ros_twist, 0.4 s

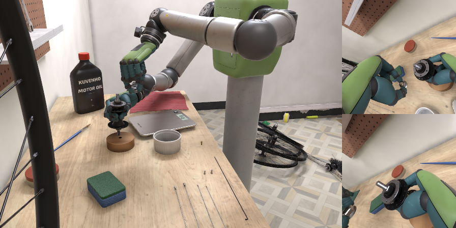R 593 195 109, 18 96 -23, 97 -21 -13, 1, tips 15 38 122, 23 52 124, 9 55 123, -10 43 55, -23 42 50. L 540 213 201, 1 19 -98, -94 -33 -8, 4, tips 16 -33 124, 15 -61 125, 7 -44 67, -10 -41 60, -22 -41 54. Camera 742 1043 469, -33 -86 -38, -93 36 0

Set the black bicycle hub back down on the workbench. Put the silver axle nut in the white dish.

right_twist: {linear: {x: 0.000, y: 0.000, z: 0.000}, angular: {x: 0.00, y: 0.00, z: 0.00}}
right_gripper: {position: 0.000}
right_thumb: {thumb_x: 0.000, thumb_y: 0.000, thumb_z: 0.000}
right_index: {index_x: 0.000, index_y: 0.000, index_z: 0.000}
right_middle: {middle_x: 0.000, middle_y: 0.000, middle_z: 0.000}
right_ring: {ring_x: 0.000, ring_y: 0.000, ring_z: 0.000}
right_little: {little_x: 0.000, little_y: 0.000, little_z: 0.000}
left_twist: {linear: {x: -0.085, y: 0.035, z: -0.075}, angular: {x: 0.27, y: -0.03, z: -0.67}}
left_gripper: {position: 0.000}
left_thumb: {thumb_x: 0.000, thumb_y: 0.000, thumb_z: 0.000}
left_index: {index_x: 0.000, index_y: 0.000, index_z: 0.000}
left_middle: {middle_x: 0.000, middle_y: 0.000, middle_z: 0.000}
left_ring: {ring_x: 0.000, ring_y: 0.000, ring_z: 0.000}
left_little: {little_x: 0.000, little_y: 0.000, little_z: 0.000}
